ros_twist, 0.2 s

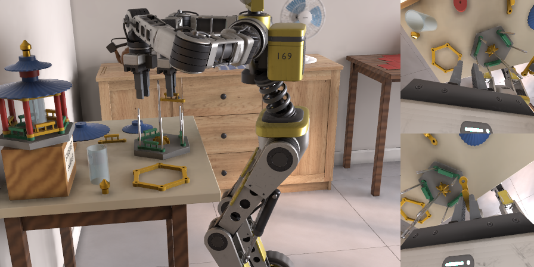R 302 97 964, 0 0 -100, -10 -99 0, 11. L 321 309 1013, 0 0 -100, -17 -98 0, 22. Base. Camera -168 1593 1358, 23 -92 -33, -97 -23 -2

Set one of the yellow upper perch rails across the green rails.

right_twist: {linear: {x: -0.006, y: 0.108, z: 0.060}, angular: {x: 0.00, y: 0.00, z: -0.24}}
right_gripper: {position: 0.000}
left_twist: {linear: {x: 0.000, y: 0.000, z: 0.000}, angular: {x: 0.00, y: 0.00, z: 0.00}}
left_gripper: {position: 0.022}
cmd_vel: {linear: {x: 0.000, y: 0.000}, angular: {z: 0.00}}
